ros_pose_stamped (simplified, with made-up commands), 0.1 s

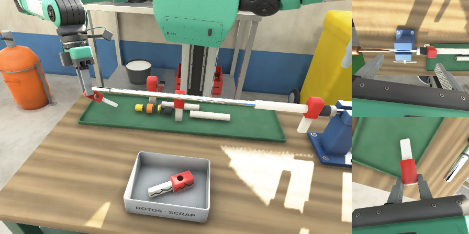R 559 -207 97, 25 23 -94, 56 76 33, 29. L 507 473 264, 0 0 -100, 0 -100 0, 110. Camera 1035 193 454, -76 -21 -62, -29 96 3
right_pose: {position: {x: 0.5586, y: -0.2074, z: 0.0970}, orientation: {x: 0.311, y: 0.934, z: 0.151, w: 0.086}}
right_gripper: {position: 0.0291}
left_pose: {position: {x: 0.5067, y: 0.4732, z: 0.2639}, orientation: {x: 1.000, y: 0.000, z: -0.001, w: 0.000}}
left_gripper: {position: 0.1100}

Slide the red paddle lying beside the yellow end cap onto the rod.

right_pose: {position: {x: 0.5639, y: -0.2069, z: 0.1060}, orientation: {x: 0.253, y: 0.947, z: 0.134, w: 0.144}}
right_gripper: {position: 0.0000}
left_pose: {position: {x: 0.5069, y: 0.4731, z: 0.2640}, orientation: {x: 1.000, y: 0.000, z: -0.001, w: 0.000}}
